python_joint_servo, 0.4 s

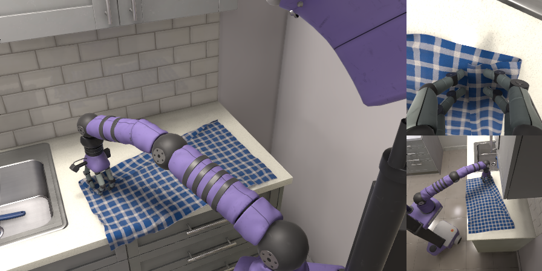R joints 36 71 17 34 -16 76 11, 646 -365 928, 0 0 -100, 79 -61 0, 32, tips 19 -24 147, 18 24 146, -18 24 147, -18 -24 147. Torso joints 583. Camera 168 629 1860, 10 -82 -57, -99 -12 0
arm.servo_j([0.637, 1.235, 0.289, 0.592, -0.277, 1.335, 0.186])
arm.gripper.move(0.032)
arm.move_thumb(0.019, -0.024, 0.147)
arm.move_index(0.018, 0.024, 0.146)
arm.move_middle(-0.018, 0.024, 0.147)
arm.move_ring(-0.018, -0.024, 0.147)
torso.move(0.583)

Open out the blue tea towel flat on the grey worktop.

arm.servo_j([0.635, 1.246, 0.288, 0.586, -0.277, 1.330, 0.185])
arm.move_index(0.018, 0.024, 0.147)
